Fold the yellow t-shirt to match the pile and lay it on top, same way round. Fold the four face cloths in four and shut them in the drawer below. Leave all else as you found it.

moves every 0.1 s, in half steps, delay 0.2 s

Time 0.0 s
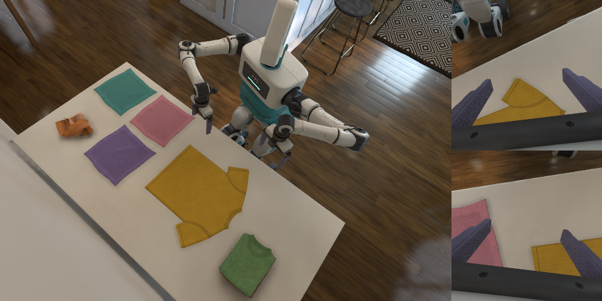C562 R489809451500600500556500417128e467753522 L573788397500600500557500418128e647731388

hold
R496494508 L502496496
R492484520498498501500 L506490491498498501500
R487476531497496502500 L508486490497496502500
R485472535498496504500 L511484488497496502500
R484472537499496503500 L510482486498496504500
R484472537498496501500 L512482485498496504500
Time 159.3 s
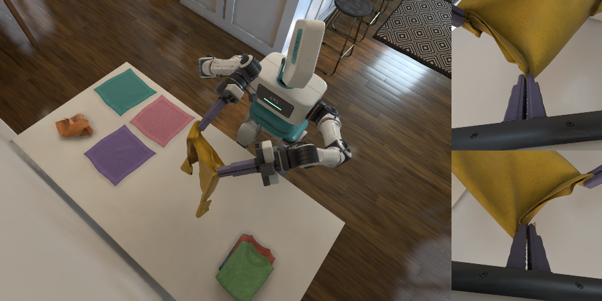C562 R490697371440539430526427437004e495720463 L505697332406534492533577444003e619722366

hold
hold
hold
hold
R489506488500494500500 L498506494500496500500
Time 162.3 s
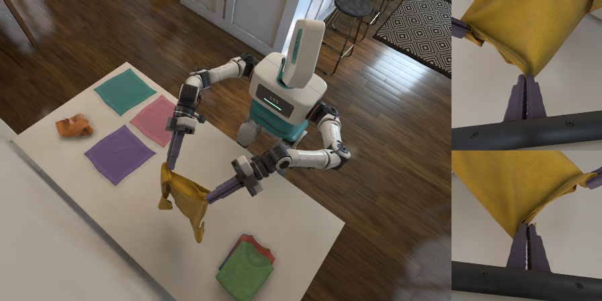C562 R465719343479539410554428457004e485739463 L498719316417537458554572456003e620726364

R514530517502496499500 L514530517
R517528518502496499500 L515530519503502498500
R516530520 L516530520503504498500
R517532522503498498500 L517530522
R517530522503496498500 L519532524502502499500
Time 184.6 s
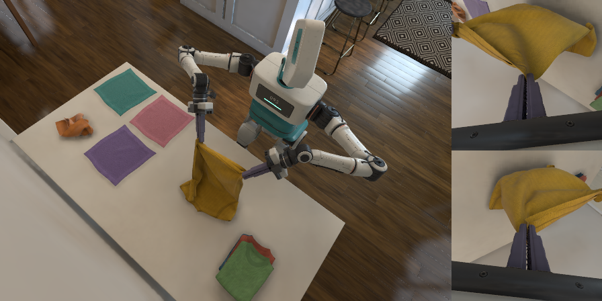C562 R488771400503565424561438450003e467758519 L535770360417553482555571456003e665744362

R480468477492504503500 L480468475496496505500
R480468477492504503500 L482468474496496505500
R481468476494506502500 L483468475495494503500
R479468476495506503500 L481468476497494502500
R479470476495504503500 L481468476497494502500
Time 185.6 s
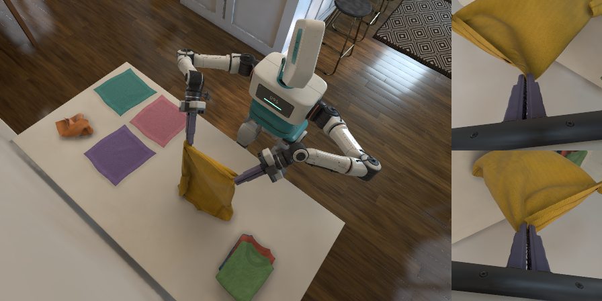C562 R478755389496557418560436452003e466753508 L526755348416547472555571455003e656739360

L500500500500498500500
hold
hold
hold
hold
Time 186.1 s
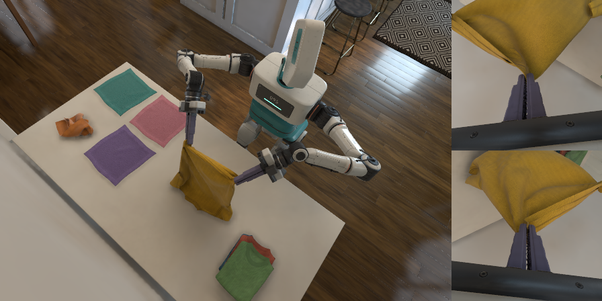C562 R478755389495557418560436452003e466753508 L526755348417547471555571456003e655738360

hold
hold
hold
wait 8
R492484491497502502500 L490484490497500499500
R480468482495504503500 L482470481496498501500
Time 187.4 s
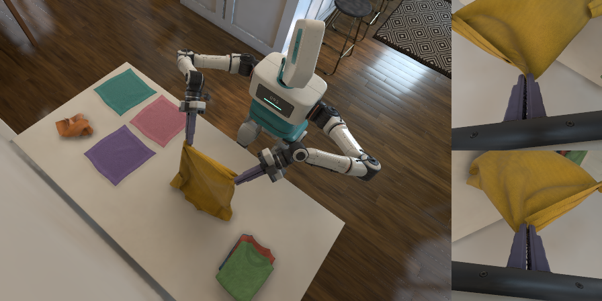C562 R478755389495557418560436452003e466753508 L525754347417547471555571455003e655739360

R475462478495506503500 L479464476496496501500e475476502
R477462477493506504500 L479464476496496501500
R478462479493506504500 L480462477496496501500
R478462479493506504500e503482483 L479464476494496502500
R478464479493506504500e504480485 L479464476494496502500
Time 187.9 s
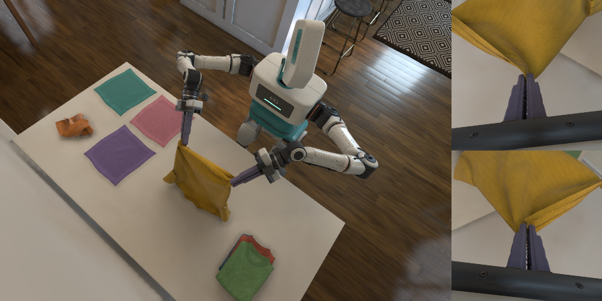C562 R471745383489553416560436452003e467750502 L519744341417546467556569454003e649734360

R477464477493506504500 L479464476494496499500
R475464478493506504500 L479466476494496499500
R477466477493506504500 L479466476496496501500
R475472474493506504500 L479472473497496502500
R475474471495504503500 L478476471497496502500
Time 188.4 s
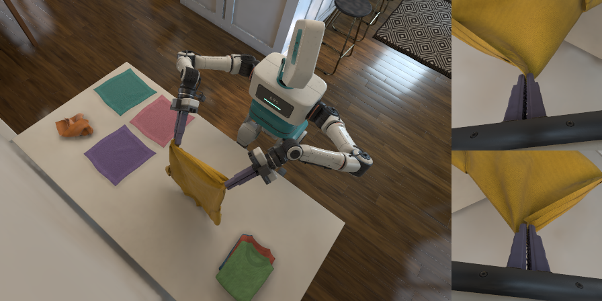C562 R466736377483548414560436452003e468746497 L514736335418544463558567453003e641729361

R474478469495504503500 L476480468497496502500
R474480469495506503500 L476482468495496503500
R474482469495504503500 L475482471
R476480468495504503500 L477480470497496502500
R473480468495504503500 L475480471497496502500
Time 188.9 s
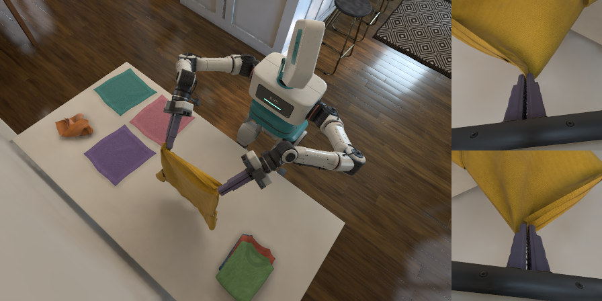C562 R459730368478544413560436452003e471743489 L507730327419541459558567453003e633728362

R473480468495504503500 L475480471497496502500
R474480469495506503500 L476480468497496502500
R474482469497506502500 L476482468497496502500
R475484471497504502500 L477486470497496502500
R476486472495504503500 L479488473497496502500
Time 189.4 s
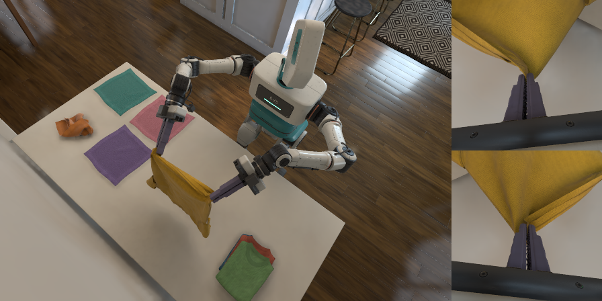C562 R452725359474541412560436452003e475740481 L500725318419539456558567453003e623727363

R480494475495504503500 L481494476497496502500
R483502478497504502500 L484500477497496502500
R484508480 L485506478497498502500
R486510483498502501500 L486510483497498502500
R487512485497502502500 L487512485
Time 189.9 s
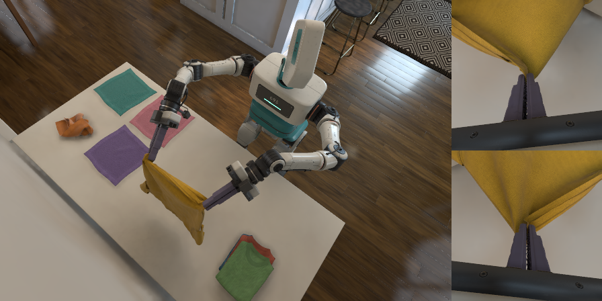C562 R446724352470538412560436452003e478739474 L495724312420536453558567453003e616728365

R489514488497502502500 L489514488498498501500
R492516491 L493516490
R496518493 L497520495
R498520497 L499520498
R500520500 L500520500
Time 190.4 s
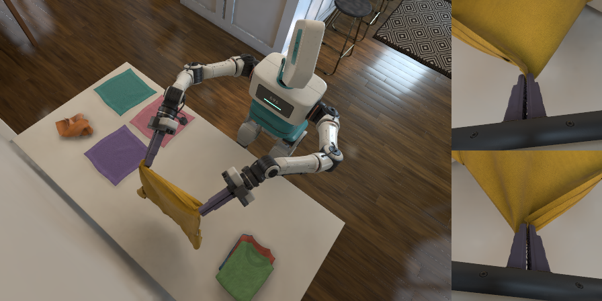C562 R444728349469536412560436453003e478741473 L492728309420535451558567453003e614730364

R501512502 L500512500
hold
L502500499
Le503492501
hold
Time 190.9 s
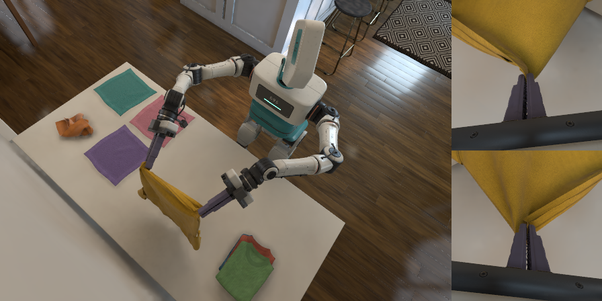C562 R444731349469536412560436453003e477743474 L492731308420535451558567453003e614731364

hold
hold
hold
R508508512502500499500 L510508510502500499500e512506499
R517516522503498498500 L520516523503502498500
R521520527503496498500 L524518528503504498500
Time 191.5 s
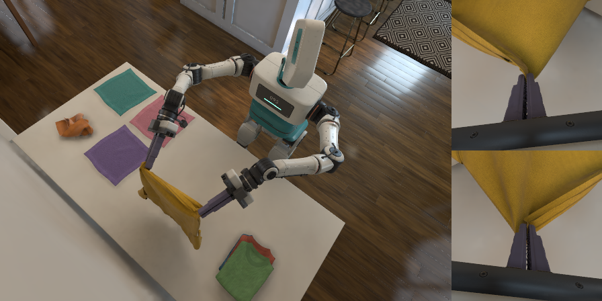C562 R444731349469536412560436452003e476743475 L493731309420535451558567453003e616731363

R521518527503496498500 L522518526502504496500
R521522527505496497500 L522524526504504495500
R521524527504496495500 L522524526505504497500
R521524527504496495500 L522524526505504497500
R521524527504496495500 L521526527505504497500
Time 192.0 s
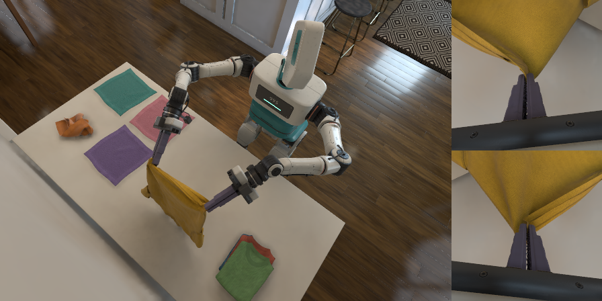C562 R450737357472540412560436452003e472747483 L499737316419539455558567454003e625732361

R521526527504496495500 L521528527503504498500
R522528526504496495500 L521528527503504498500
R522528526502496496500 L521528527503504498500
R522526529503494498500 L522528526505504497500
R522526529504494495500 L522528526505504497500
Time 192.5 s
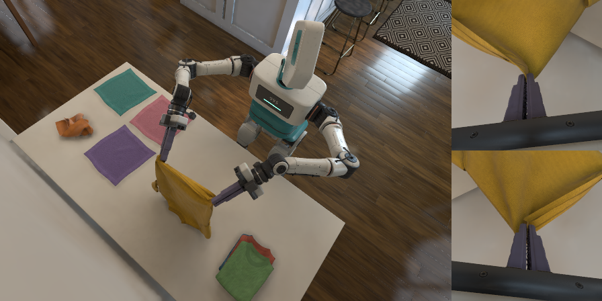C562 R456745365478544413559435452003e469751490 L505745324418542460557568454003e633734359

R521528527504496495500 L522526529503504498500
R521528527504496495500 L521528527503504498500
R524528528504494495500 L521528527506504498500
R524528528504494495500 L521528527506504498500
R521528527504496495500 L521528527503504498500
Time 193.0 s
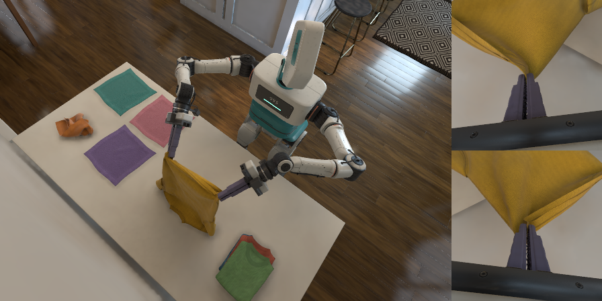C562 R462753373484547413559434453003e467755498 L511753332418545465557569455003e641737358

R521528527505496497500 L522528529503504498500
R522528526505494497500 L522528526505504497500
R524528528504496495500 L522526526505504497500
R524528528502496496500 L521528527503504498500
R521528527502494496500 L521530527503504498500e524504503
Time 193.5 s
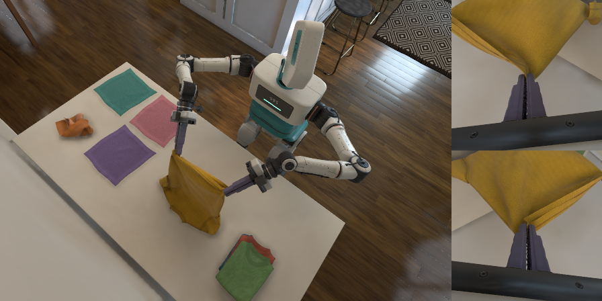C562 R468760379489551415558434453003e466758505 L517760338417547469556569455003e647741358

R521530527504494495500 L521532527505506497500
R521532527507494496500 L522532529505506497500
R521532527507494496500 L522532529505506497500
R524534528505494497500 L522532529505506497500
R522532529505496497500 L521534527505504497500
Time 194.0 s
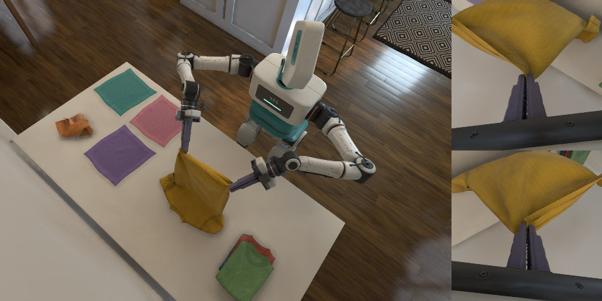C562 R474768387495554416558433453003e466761513 L523768346417550475556570455003e654743359

R521532527504496495500 L521532527505504497500
R522532526504494495500 L522532526504506495500
R522532526505494497500 L524534528504506495500
R522532529507494496500 L522532529503504498500
R522534529507494496500 L521532527503504498500
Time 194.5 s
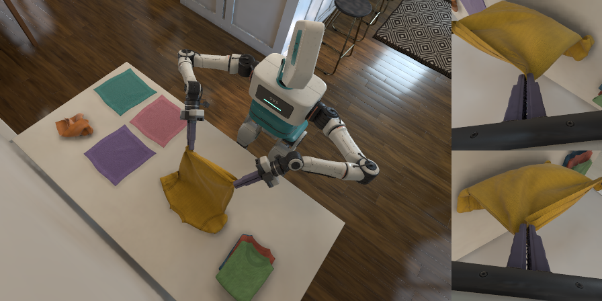C562 R480777394501557418558433454003e467763520 L529777353418554481556570455003e660747360

R521534527505494497500 L521532527505506497500
R522532526505494497500 L524532528505506497500
R521532527505494497500 L524532528505506497500
R522532529504494495500 L521534527505504497500
R522534529504494495500 L521534527505504497500
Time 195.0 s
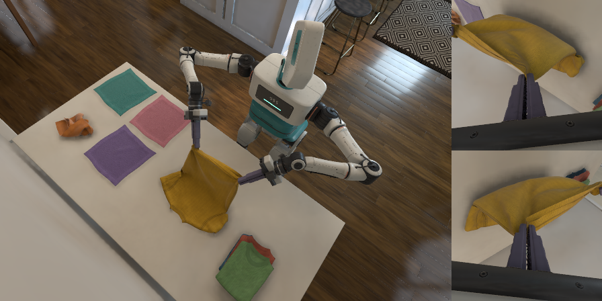C562 R487787403508562422558433453003e468765527 L536787362418556488555570455003e666751361

R522532526505494497500 L522532529505506497500
R522532526507494496500 L521532527505506497500
R520532525507496496500 L521532524505506497500e520502508
R520532525505496497500 L521532527504506495500
R520530525505494497500 L520528525504506495500
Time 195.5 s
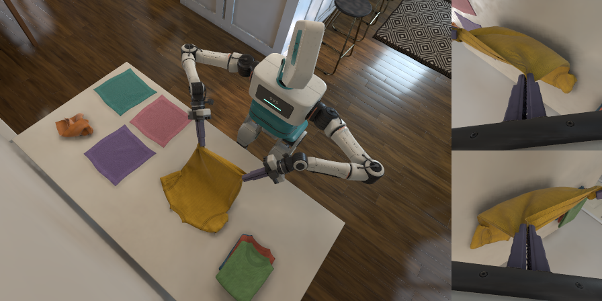C562 R492795410514564425558433453003e470766534 L541795368419559493555571456003e671753363

R520530525505494497500 L520532525505506494500
R521530524504494495500 L519532524505506497500
R520530525504494495500 L521530524505506497500
R520530525505494497500 L521530524505506497500
R519530524505494497500 L520530525505506494500
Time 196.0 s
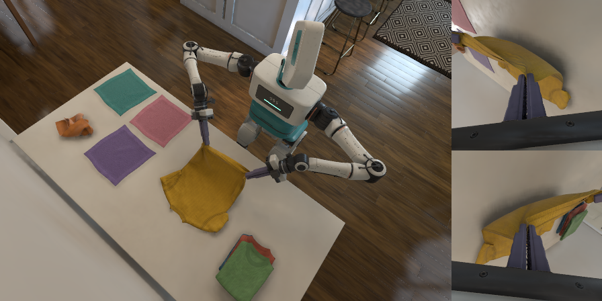C562 R498804416520567428558433454003e472767539 L546804375421562500555571456003e674756365

R520530523505494497500 L520532525505506494500
R520532525507496496500 L520530525505506497500
R520532525507496496500 L520530525505506497500
R520530525504494495500 L519530524505506497500
R520530525504494495500 L520532525505508497500
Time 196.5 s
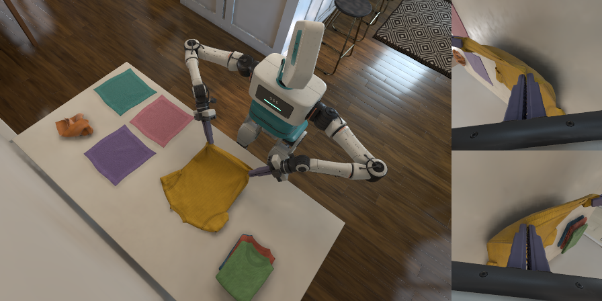C562 R503812423526570433558433453003e474767543 L552812382424564508555571456003e677758367

R520530525505494497500 L520530525504508495500
R520530523505494497500 L520530525504506495500
R519530524505494497500 L521532524507506496500
R520530525505494497500 L520530523507506496500
R520530525505494497500 L519530524504506495500
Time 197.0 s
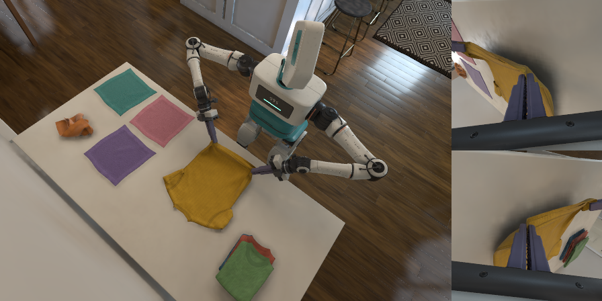C562 R509822431533571438558433454003e476767546 L558822390427567517555571456003e680760369

R520530525505496497500 L520530525504506495500
R519528524505496497500 L519528524505506497500
R512518514503496498500 L512516514
L505506504
hold
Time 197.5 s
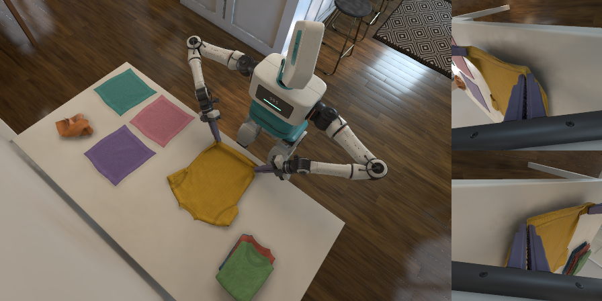C562 R514829437537573442558433454003e477767548 L563829396430568523555571456003e681762370

hold
hold
hold
R501502502505500504523 L500500500499500498519
R499504503510500510500 L503502501498500497500
R499504503512500514500e488500479 L504502502497500495500
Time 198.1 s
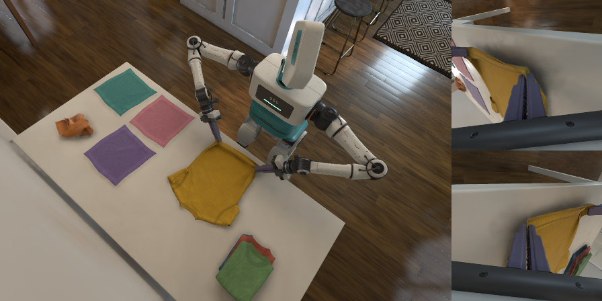C562 R514829437537574444559435452003e476767548 L563829396431569522555570456003e681762369

R499502503512500514500 L503500501
R495502503510500515500 L504500499498500497500
R495504506510500515500 L508502497497500495504
R492502510511500512500 L511502498
R489502512508500509500 L512502497498500497500
